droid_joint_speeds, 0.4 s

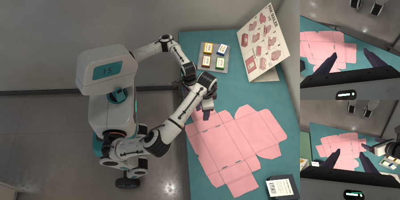R joints 139 13 -111 66 133 -99 45, 477 -80 1224, 9 2 -100, -6 100 1, 80. L joints 85 32 -66 106 87 -98 101, 456 73 1014, 14 -20 -97, -45 86 -24, 111. Torso joints 346. Base. Camera 275 -613 2329, -4 47 -88, 100 -1 -5

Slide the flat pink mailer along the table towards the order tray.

[-0.18, 0.55, -0.19, 0.63, -0.43, 0.62, -0.25, 0.59, 0.08, -0.42, -0.34, -0.21, -0.46, -0.03, 0.05, 0.23, -0.004, 0.000, 0.000, 0.000]
